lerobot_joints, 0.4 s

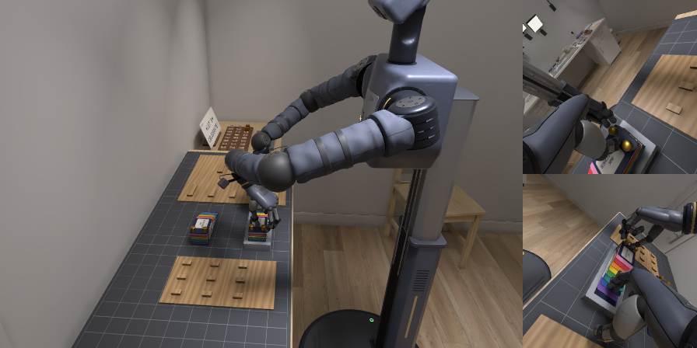R joints 46 48 -76 100 86 -46 -49, 424 -121 54, 1 2 -100, 4 100 2, 68, tips 15 5 124, 23 88 125, 6 88 125, -10 41 66, -22 39 59. L joints 72 12 -102 78 -81 100 40, 415 73 92, 0 0 -100, 88 -47 0, 23, tips 16 -28 124, 23 -66 126, 7 -66 125, -10 -40 66, -22 -39 60. Torso joints 875. Base. Camera 390 1066 802, 3 -88 -47, -100 -3 0
{"right_j1.pos": 45.6, "right_j2.pos": 47.9, "right_j3.pos": -76.5, "right_j4.pos": 100.3, "right_j5.pos": 86.0, "right_j6.pos": -46.4, "right_j7.pos": -49.2, "right_grip.pos": 71, "right_thumb_x.pos": 15.0, "right_thumb_y.pos": 5.2, "right_thumb_z.pos": 124.2, "right_index_x.pos": 23.2, "right_index_y.pos": 88.2, "right_index_z.pos": 125.0, "right_middle_x.pos": 6.0, "right_middle_y.pos": 87.8, "right_middle_z.pos": 125.5, "right_ring_x.pos": -10.0, "right_ring_y.pos": 40.5, "right_ring_z.pos": 65.7, "right_little_x.pos": -21.6, "right_little_y.pos": 39.2, "right_little_z.pos": 59.3, "left_j1.pos": 71.8, "left_j2.pos": 12.5, "left_j3.pos": -101.7, "left_j4.pos": 77.5, "left_j5.pos": -81.0, "left_j6.pos": 99.9, "left_j7.pos": 39.6, "left_grip.pos": 24, "left_thumb_x.pos": 15.6, "left_thumb_y.pos": -27.9, "left_thumb_z.pos": 124.0, "left_index_x.pos": 23.4, "left_index_y.pos": -66.2, "left_index_z.pos": 125.5, "left_middle_x.pos": 6.6, "left_middle_y.pos": -65.7, "left_middle_z.pos": 125.0, "left_ring_x.pos": -10.0, "left_ring_y.pos": -40.0, "left_ring_z.pos": 65.6, "left_little_x.pos": -21.6, "left_little_y.pos": -39.2, "left_little_z.pos": 59.6, "t1.pos": 875.3, "forward.pos": 0.0, "left.pos": 0.0, "turn_left.pos": 0.0}

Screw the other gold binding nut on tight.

{"right_j1.pos": 45.7, "right_j2.pos": 47.5, "right_j3.pos": -76.9, "right_j4.pos": 99.5, "right_j5.pos": 85.3, "right_j6.pos": -46.9, "right_j7.pos": -48.6, "right_grip.pos": 71, "right_thumb_x.pos": 15.2, "right_thumb_y.pos": 5.2, "right_thumb_z.pos": 124.3, "right_index_x.pos": 23.1, "right_index_y.pos": 88.1, "right_index_z.pos": 125.1, "right_middle_x.pos": 6.0, "right_middle_y.pos": 89.9, "right_middle_z.pos": 126.6, "right_ring_x.pos": -10.0, "right_ring_y.pos": 40.6, "right_ring_z.pos": 65.8, "right_little_x.pos": -21.2, "right_little_y.pos": 39.7, "right_little_z.pos": 58.9, "left_j1.pos": 71.9, "left_j2.pos": 12.3, "left_j3.pos": -101.7, "left_j4.pos": 77.2, "left_j5.pos": -81.0, "left_j6.pos": 100.1, "left_j7.pos": 39.5, "left_grip.pos": 15, "left_thumb_x.pos": 14.6, "left_thumb_y.pos": -31.9, "left_thumb_z.pos": 124.0, "left_index_x.pos": 23.4, "left_index_y.pos": -60.2, "left_index_z.pos": 125.6, "left_middle_x.pos": 6.6, "left_middle_y.pos": -61.7, "left_middle_z.pos": 125.0, "left_ring_x.pos": -10.1, "left_ring_y.pos": -40.1, "left_ring_z.pos": 65.8, "left_little_x.pos": -20.9, "left_little_y.pos": -39.1, "left_little_z.pos": 59.2, "t1.pos": 874.9, "forward.pos": 0.0, "left.pos": 0.0, "turn_left.pos": 0.0}
